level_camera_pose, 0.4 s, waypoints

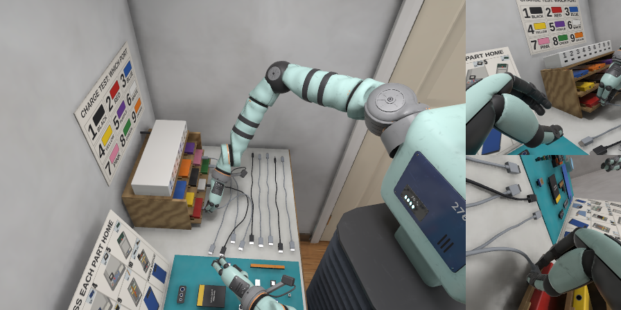R -83 828 567, -44 90 3, -11 -2 -99, 1, tips 15 29 104, 14 48 105, 5 38 53. L -8 732 328, -17 69 70, 84 47 -26, 26, tips 13 -20 104, 18 -58 105, 4 -58 105. Base. Camera 875, 0 71 70, 100 0 0
R479707392456590503489498401001t500500500i500500500m500500500 L498683332483569570584547474026t500500500i500500500m500500500 B500500500

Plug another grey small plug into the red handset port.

R478707392456590504489499401000t501522491i503480490m500499500 L498683332484569570584547474026
